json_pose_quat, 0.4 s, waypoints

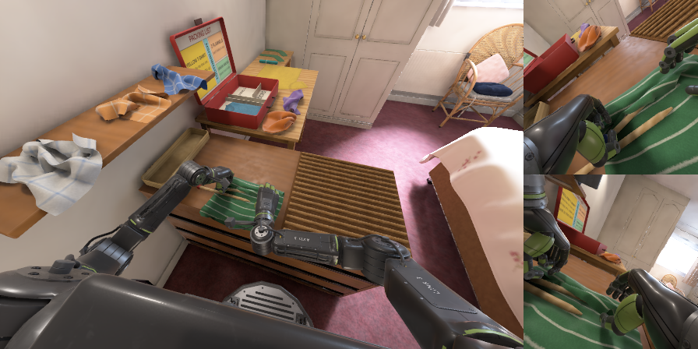R 466 100 729, 58 22 -79, 82 -8 57, 35, tips 14 21 124, 22 72 125, 4 72 125, -13 73 122, -28 75 110. L 493 249 708, -1 -8 -100, -98 20 -1, 5, tips 18 -33 106, 18 -62 108, 6 -43 74, -10 -40 66, -22 -39 60. Base. Head 12 50. Camera 97 18 1314, 63 13 -77, 21 -98 0
{"right": {"position": [0.466, 0.100, 0.729], "rotation": [0.133, 0.673, 0.665, 0.297], "gripper": 0.035, "thumb": [0.014, 0.021, 0.124], "index": [0.022, 0.072, 0.125], "middle": [0.004, 0.072, 0.125], "ring": [-0.013, 0.073, 0.122], "little": [-0.028, 0.075, 0.110]}, "left": {"position": [0.493, 0.249, 0.708], "rotation": [0.028, 0.631, -0.774, 0.026], "gripper": 0.005, "thumb": [0.018, -0.033, 0.106], "index": [0.018, -0.062, 0.108], "middle": [0.006, -0.043, 0.074], "ring": [-0.010, -0.040, 0.066], "little": [-0.022, -0.039, 0.060]}, "base": [0.000, 0.000, 0.000], "head": [0.208, 0.872]}

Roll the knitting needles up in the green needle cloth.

{"right": {"position": [0.458, 0.105, 0.731], "rotation": [0.130, 0.674, 0.665, 0.294], "gripper": 0.036, "thumb": [0.015, 0.022, 0.124], "index": [0.021, 0.071, 0.125], "ring": [-0.013, 0.072, 0.122]}, "left": {"position": [0.493, 0.248, 0.697], "rotation": [0.027, 0.632, -0.774, 0.025], "gripper": 0.004, "index": [0.018, -0.062, 0.107], "middle": [0.006, -0.044, 0.074], "ring": [-0.010, -0.041, 0.066], "little": [-0.021, -0.039, 0.059]}, "head": [0.206, 0.872]}
